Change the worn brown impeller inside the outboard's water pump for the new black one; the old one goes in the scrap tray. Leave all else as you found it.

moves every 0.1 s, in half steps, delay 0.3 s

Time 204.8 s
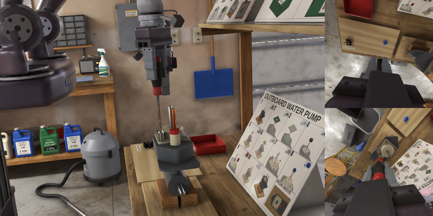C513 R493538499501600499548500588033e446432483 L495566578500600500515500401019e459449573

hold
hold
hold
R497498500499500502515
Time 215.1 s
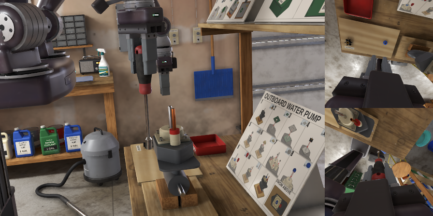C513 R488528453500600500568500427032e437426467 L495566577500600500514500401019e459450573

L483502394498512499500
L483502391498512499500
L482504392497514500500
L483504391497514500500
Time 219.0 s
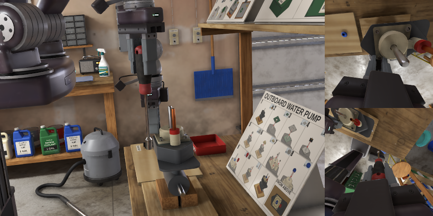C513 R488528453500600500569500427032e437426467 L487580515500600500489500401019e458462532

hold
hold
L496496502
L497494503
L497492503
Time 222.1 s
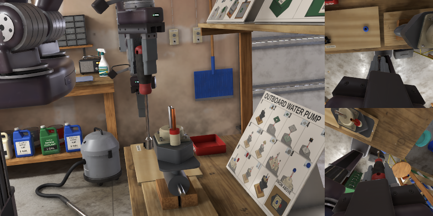C513 R488528453500600500568500427032e437426467 L477577548500600499489499401009e457452552

L483602537
L483602530
L483602527
Re500502500 L485598524e546602522
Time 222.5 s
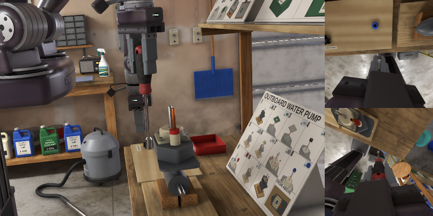C513 R488528453500600500568500427032e437426467 L473595561499600500489500401009e466466561

L486590520
L489578514
L494562508
L496546502
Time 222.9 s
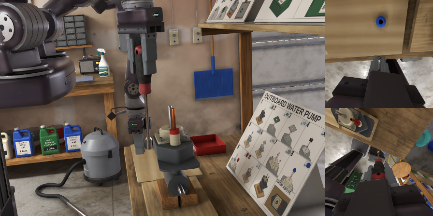C513 R488528453500600500568500427032e437426467 L470616566499600500489500401009e474487566

L497528500
L497518500
L497514500
L500510500
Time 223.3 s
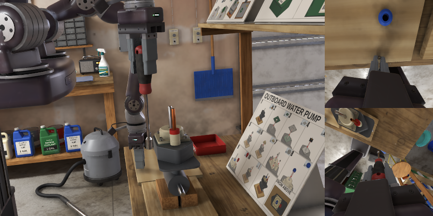C513 R488528453500600500569500427032e436426467 L469629567500600500489500401009e476501568

L500508500
hold
hold
L500502500
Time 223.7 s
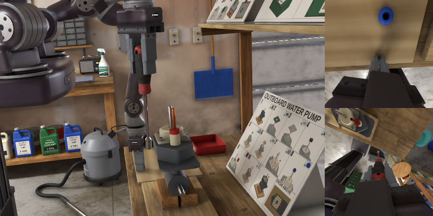C513 R488528453500600500568500427032e437426467 L469630567500600500489500401009e476504568

L500498500500500500510
hold
hold
L497496500
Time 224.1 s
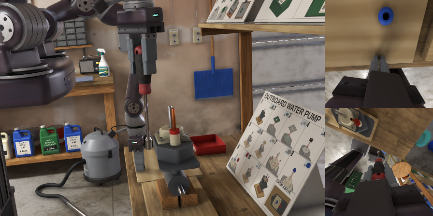C513 R488528453500600500569500427032e437426467 L469630567500600500489500401009e476504568

hold
hold
hold
hold
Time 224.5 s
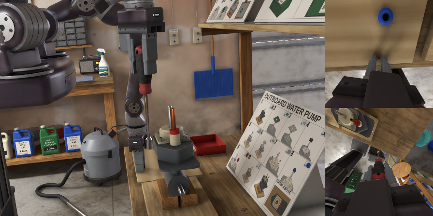C513 R488528453500600500568500427032e436426467 L469630567500600500489500401019e476504568

hold
hold
L498500499
hold
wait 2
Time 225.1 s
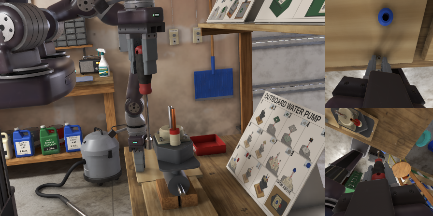C513 R488528453499600500569500427032e437426467 L469630567500600500489500401019e476503568

L499474502
L500448500
L506424492500496500500
L514412486500490500500
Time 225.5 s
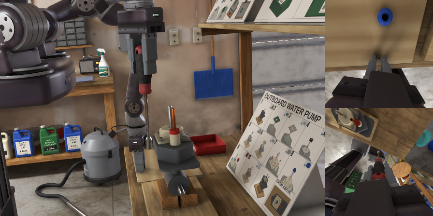C513 R488528453500600500569500427032e437426467 L469630567500600500489500401019e476504567

L522400482499486502500
L526398477499484502500
L529394477500482500500
L530394476500482500500
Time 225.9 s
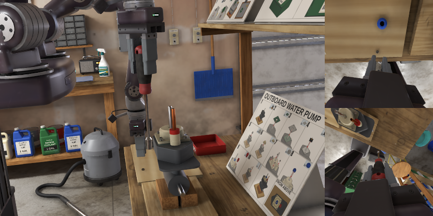C513 R488528453499600500568500427032e437426467 L472613565501600500493500400019e475489566

L534400468499482502500e456412478
Re502500501 L538406456500480503500e452426474
L545416444500480503500
L550428432499480502500
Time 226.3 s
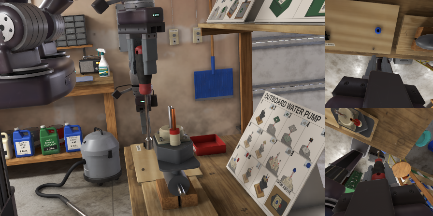C513 R488528453499600500569500427032e437426467 L479591560501600500506500400019e469467561

L554446420499480502500
L556462414499480502500
L559474409499482502500
L557480407498482499500
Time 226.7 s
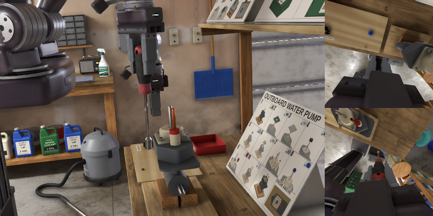C513 R488528453500600500568500427032e437426467 L488575548500600500521500402019e461455554

L553486409498484499500
L548490418498484499500
L533506444
L516520474498496499500
